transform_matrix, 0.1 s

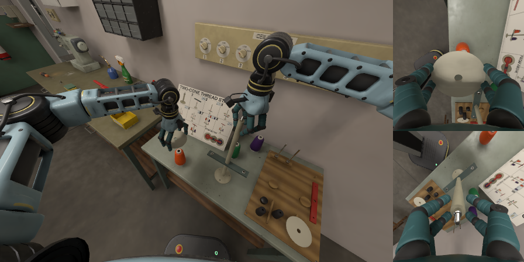R 453 -128 362, -1 1 -100, 94 35 -1, 27, tips 18 -22 131, 19 21 131, -19 21 131, -19 -21 131. L 487 128 236, 0 0 -100, 86 -50 0, 86, tips 19 51 132, 19 -51 132, -19 -52 132, -19 51 132. Base. Camera 134 6 675, 68 5 -74, 8 -100 0
right matrix: -0.353 0.936 -0.009 0.453 0.936 0.353 0.005 -0.128 0.008 -0.007 -1.000 0.362; gripper: 0.027; thumb: 0.018 -0.022 0.131; index: 0.019 0.021 0.131; middle: -0.019 0.021 0.131; ring: -0.019 -0.021 0.131
left matrix: 0.504 0.864 -0.001 0.487 0.864 -0.504 -0.001 0.128 -0.002 0.000 -1.000 0.236; gripper: 0.086; thumb: 0.019 0.051 0.132; index: 0.019 -0.051 0.132; middle: -0.019 -0.052 0.132; ring: -0.019 0.051 0.132
base: 0.000 0.000 0.000

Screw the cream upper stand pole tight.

right matrix: -0.719 0.695 -0.002 0.460 0.695 0.719 0.004 -0.124 0.004 0.001 -1.000 0.362; ring: -0.019 -0.020 0.131
left matrix: 0.504 0.864 -0.001 0.487 0.864 -0.504 0.000 0.127 -0.001 -0.001 -1.000 0.237; gripper: 0.071; thumb: 0.018 0.036 0.133; index: 0.021 -0.030 0.132; middle: -0.017 -0.027 0.132; ring: -0.017 0.029 0.132
